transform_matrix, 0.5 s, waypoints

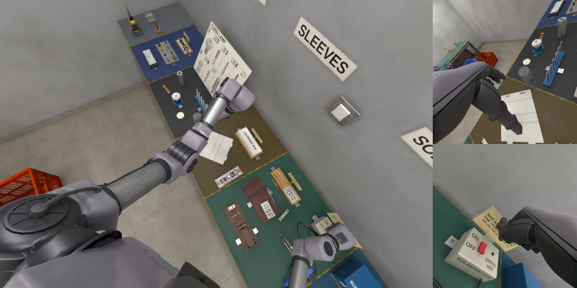R 399 -488 114, 11 -46 -88, 81 -47 34, 0, tips 41 76 97, 21 52 124, 5 40 64, -11 37 58, -27 36 55. L 567 242 229, 6 -2 -100, 46 -89 4, 96, tips 15 12 123, 26 -105 124, 5 -106 125, -16 -106 122, -40 -102 103. Base. Camera 208 29 948, 31 19 -93, 52 -85 0
right matrix: 0.572 0.813 0.105 0.399 0.754 -0.472 -0.456 -0.488 -0.321 0.341 -0.884 0.114; gripper: 0.000; thumb: 0.041 0.076 0.097; index: 0.021 0.052 0.124; middle: 0.005 0.040 0.064; ring: -0.011 0.037 0.058; little: -0.027 0.036 0.055
left matrix: 0.886 0.461 0.059 0.567 0.462 -0.886 -0.018 0.242 0.044 0.043 -0.998 0.229; gripper: 0.096; thumb: 0.015 0.012 0.123; index: 0.026 -0.105 0.124; middle: 0.005 -0.106 0.125; ring: -0.016 -0.106 0.122; little: -0.040 -0.102 0.103
base: 0.000 0.000 0.000

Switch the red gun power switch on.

right matrix: 0.572 0.813 0.106 0.404 0.755 -0.471 -0.456 -0.493 -0.321 0.341 -0.884 0.068
left matrix: 0.886 0.461 0.059 0.567 0.463 -0.886 -0.018 0.242 0.044 0.043 -0.998 0.229
